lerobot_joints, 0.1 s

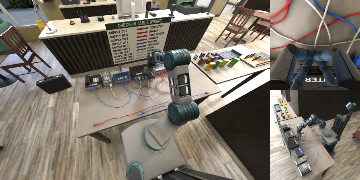R joints 69 -67 40 89 -1 42 -47, 602 -176 38, 17 0 -99, 70 71 12, 15, tips 0 -13 153, 8 0 150, 0 20 158, -21 0 158. Torso joints 577. Base. Head -17 54. Camera 11 141 719, 56 -17 -81, -30 -95 0
{"j1.pos": 69.5, "j2.pos": -66.7, "j3.pos": 39.5, "j4.pos": 89.3, "j5.pos": -0.6, "j6.pos": 41.6, "j7.pos": -47.3, "grip.pos": 9, "thumb_x.pos": 0.0, "thumb_y.pos": -13.3, "thumb_z.pos": 152.5, "index_x.pos": 8.0, "index_y.pos": 0.0, "index_z.pos": 150.3, "middle_x.pos": 0.0, "middle_y.pos": 20.5, "middle_z.pos": 158.3, "ring_x.pos": -20.7, "ring_y.pos": 0.0, "ring_z.pos": 158.3, "t1.pos": 576.7, "forward.pos": 0.0, "left.pos": 0.0, "turn_left.pos": 0.0, "pan.pos": -17.3, "tilt.pos": 53.9}

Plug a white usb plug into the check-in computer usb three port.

{"j1.pos": 71.1, "j2.pos": -68.4, "j3.pos": 38.3, "j4.pos": 91.5, "j5.pos": -0.6, "j6.pos": 39.0, "j7.pos": -47.1, "grip.pos": 23, "thumb_x.pos": 0.0, "thumb_y.pos": -28.0, "thumb_z.pos": 157.0, "index_x.pos": 27.9, "index_y.pos": 0.0, "index_z.pos": 157.7, "middle_x.pos": 0.0, "middle_y.pos": 28.6, "middle_z.pos": 157.2, "ring_x.pos": -28.8, "ring_y.pos": 0.0, "ring_z.pos": 157.2, "t1.pos": 576.8, "forward.pos": 0.0, "left.pos": 0.0, "turn_left.pos": 0.0, "pan.pos": -17.2, "tilt.pos": 53.9}
